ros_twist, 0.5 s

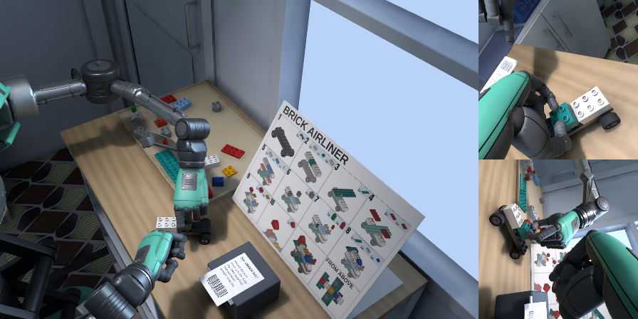R 535 -113 963, 61 35 -71, -14 93 34, 0, tips 21 44 80, 17 48 125, 6 44 75, -10 40 66, -22 39 60. L 533 37 889, -4 -1 -100, 7 100 -1, 8, tips 18 -31 107, 18 -62 108, 6 -45 63, -10 -43 56, -22 -42 51. Base. Camera 622 -628 1717, 4 72 -69, 100 -6 0

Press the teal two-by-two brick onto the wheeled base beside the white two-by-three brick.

right_twist: {linear: {x: 0.000, y: 0.000, z: 0.000}, angular: {x: 0.00, y: 0.00, z: 0.00}}
right_gripper: {position: 0.000}
right_thumb: {thumb_x: 0.000, thumb_y: 0.000, thumb_z: 0.000}
right_index: {index_x: 0.000, index_y: 0.000, index_z: 0.000}
right_middle: {middle_x: 0.000, middle_y: 0.000, middle_z: 0.000}
right_ring: {ring_x: 0.000, ring_y: 0.000, ring_z: 0.000}
right_little: {little_x: 0.000, little_y: 0.000, little_z: 0.000}
left_twist: {linear: {x: -0.006, y: -0.001, z: -0.009}, angular: {x: 0.00, y: 0.02, z: 0.00}}
left_gripper: {position: 0.000}
left_thumb: {thumb_x: 0.000, thumb_y: 0.000, thumb_z: 0.000}
left_index: {index_x: 0.000, index_y: 0.000, index_z: 0.000}
left_middle: {middle_x: 0.000, middle_y: 0.000, middle_z: 0.000}
left_ring: {ring_x: 0.000, ring_y: 0.000, ring_z: 0.000}
left_little: {little_x: 0.000, little_y: 0.000, little_z: 0.000}
cmd_vel: {linear: {x: 0.000, y: 0.000}, angular: {z: 0.000}}
